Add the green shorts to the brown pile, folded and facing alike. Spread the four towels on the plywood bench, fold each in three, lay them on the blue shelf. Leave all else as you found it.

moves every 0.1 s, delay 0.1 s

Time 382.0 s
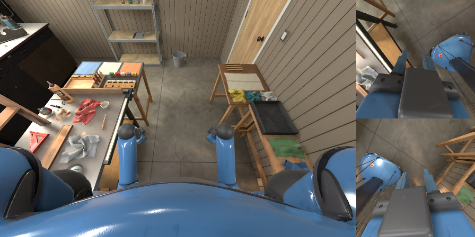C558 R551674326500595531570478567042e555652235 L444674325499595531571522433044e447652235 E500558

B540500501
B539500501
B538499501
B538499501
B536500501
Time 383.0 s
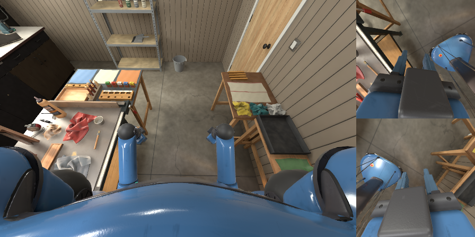C558 R551674326500595531570478567042e555652237 L444674325499595531571522433044e447652236 E500558

B526500501
B525500500
B523499500
B521499501
B518500501
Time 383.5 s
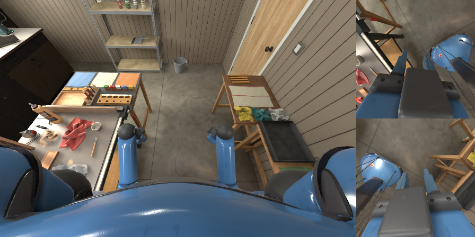C558 R551674326500595531570478567042e555652236 L444674325500595531571522433044e447652236 E500558

B516500500
B514500500
B512499500
B510500500
B508500500
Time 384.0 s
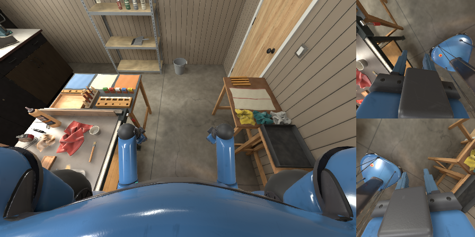C558 R551674326500595531570478567042e555652236 L444674325500595531571522433044e447652235 E500558

B506500500
hold
B501500501
B502499504
B505498509
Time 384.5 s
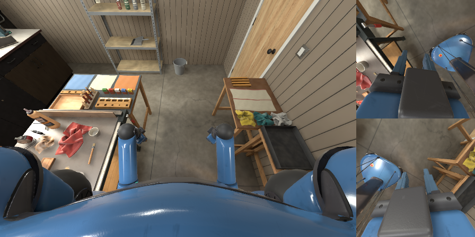C558 R551674326500595531570478567042e555652236 L444674326499595531571522433044e447652235 E500558

B509498514
B512497519
B515496525
B518495531
B521494536
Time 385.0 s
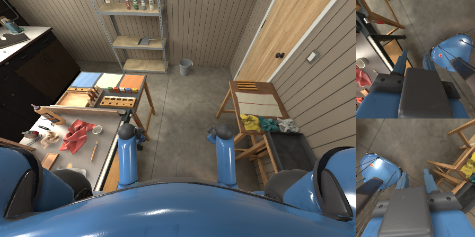C558 R551674326500595531570478567042e555652237 L444674325499595531571522433044e447652235 E500558

B523493540
B526493544
B529493549
B531492553
B533492557
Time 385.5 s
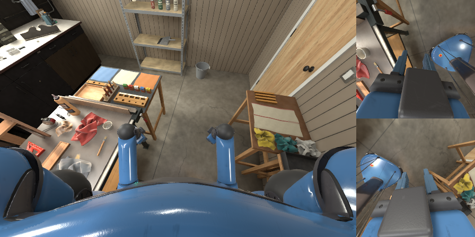C558 R551674326500595531570478567042e555652239 L444674326499595531571522433044e447652236 E500558

B536491561
B538491563
B539490566
B540490568
B541490570
